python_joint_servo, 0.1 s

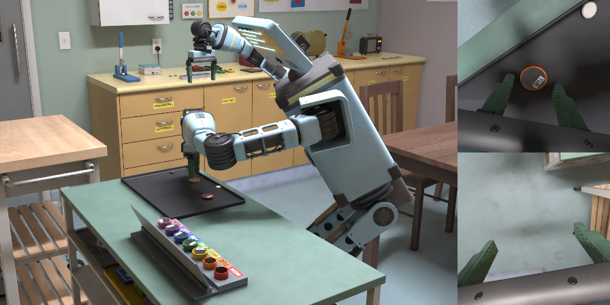R joints 156 49 -97 82 -70 111 -94, 524 -342 335, 1 0 -100, 76 65 1, 110. L joints 107 18 -77 93 76 -99 62, 515 45 45, 1 0 -100, 17 98 0, 55. Torso joints 337. Base. Camera 272 1922 702, 6 -95 -29, -100 -6 0
right.servo_j([2.720, 0.858, -1.687, 1.437, -1.222, 1.942, -1.649])
right.gripper.move(0.110)
left.servo_j([1.875, 0.311, -1.346, 1.618, 1.328, -1.721, 1.087])
left.gripper.move(0.055)
torso.move(0.337)
base.move(0.000, 0.000, 0.000)

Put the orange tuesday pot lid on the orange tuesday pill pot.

left.servo_j([1.862, 0.312, -1.353, 1.615, 1.316, -1.709, 1.083])
